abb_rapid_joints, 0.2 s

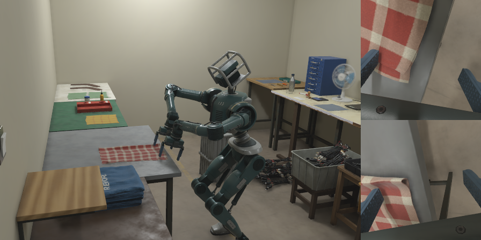R joints 103 23 -114 107 -103 66 -3, 467 -59 808, 30 1 -95, -95 0 -30, 110. L joints 88 38 -97 110 68 -78 -16, 479 127 806, 30 0 -95, -95 2 -30, 110. Torso joints 282. Base. Camera 1033 2000 1639, -30 -91 -29, -95 31 2
T_ROB_R: MoveAbsJ [102.8,23.2,-114.1,106.9,-102.5,66.0,-2.7], vmax, fine, tool0;
T_ROB_R: g_MoveTo 110.0;
T_ROB_L: MoveAbsJ [87.7,37.8,-97.1,109.7,68.1,-77.7,-15.9], vmax, fine, tool0;
T_ROB_L: g_MoveTo 110.0;
Set_torso [282.0];
Set_base [0.0,0.0,0.0];

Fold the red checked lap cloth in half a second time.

T_ROB_R: MoveAbsJ [101.9,22.8,-114.4,106.2,-102.7,65.9,-2.4], vmax, fine, tool0;
T_ROB_L: MoveAbsJ [87.0,37.5,-97.3,109.0,68.0,-77.2,-16.1], vmax, fine, tool0;
Set_base [0.1,0.0,0.0];
